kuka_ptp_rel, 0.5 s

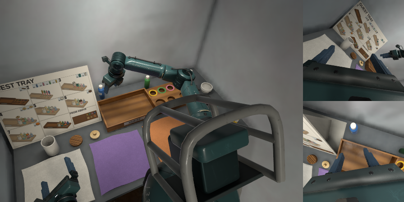R joints 85 52 -75 82 76 -86 31, 584 -335 154, 29 -1 -96, -4 -100 0, 60. L joints 2 22 -15 139 18 -56 42, 460 121 160, 87 -43 -23, -25 -81 53, 110. Torso joints 336. Base. Camera 64 221 903, 30 -60 -74, -85 -52 8

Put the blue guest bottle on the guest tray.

R: PTP_REL {A1 -2.26, A2 -8.10, A3 0.35, A4 -18.59, A5 -2.70, A6 7.75, A7 -9.35}
